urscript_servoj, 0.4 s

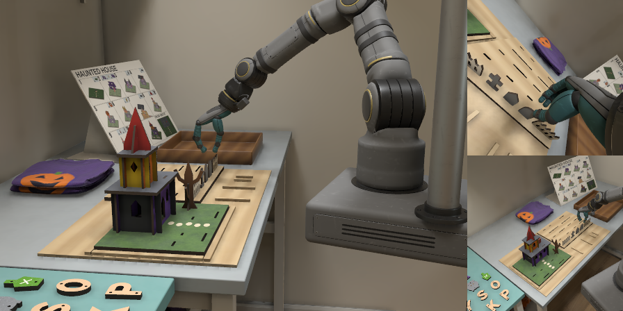R joints 61 36 47 105 -4 20 -40, 530 -110 89, 0 0 -100, 96 29 0, 16, tips 13 25 105, 17 53 106, 4 53 105. Torso joints 519. Base. Camera -150 1154 415, 42 -87 -23, -90 -43 -1
servoj([1.0671, 0.6295, 0.8284, 1.8300, -0.0721, 0.3524, -0.6944])
rq_move(205)
set_thumb([0.013, 0.025, 0.105])
set_index([0.017, 0.053, 0.106])
set_middle([0.004, 0.053, 0.105])
set_torso([0.519])
set_base([0.000, 0.000, 0.0000])

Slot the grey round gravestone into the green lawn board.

servoj([1.0488, 0.6572, 0.8042, 1.8388, -0.0846, 0.3134, -0.6954])
rq_move(203)
set_middle([0.004, 0.054, 0.105])
